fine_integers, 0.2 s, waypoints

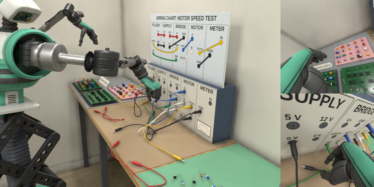R 564 -376 91, 8 14 -99, 41 -91 -9, 7, tips 15 31 125, 15 63 125, 6 43 75, -10 40 66, -22 39 59. L 512 113 353, 0 0 -100, -100 0 0, 96, tips 15 12 123, 21 -106 124, 4 -106 125, -13 -107 122, -28 -104 102. Base. Camera -320 -1164 510, 67 67 -31, 70 -71 -1
56440,-37593,9069,-29537,-6316,-1644,731,1471,3079,12457,1518,6311,12530,640,4310,7474,-996,4019,6581,-2152,3930,5936,51185,11271,35320,22202,-22211,63,9600,1509,1198,12309,2107,-10569,12422,399,-10624,12529,-1252,-10686,12156,-2814,-10441,10220,0,0,0

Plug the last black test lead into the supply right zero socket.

56471,-38082,7355,-29194,-10357,-1487,743,1465,3073,12458,1483,6320,12525,627,4331,7454,-1011,4011,6627,-2109,3952,5973,51209,11217,35300,22212,-22210,6,9600,1509,1198,12309,2107,-10569,12422,399,-10624,12529,-1252,-10686,12156,-2814,-10440,10220,20,-1,5
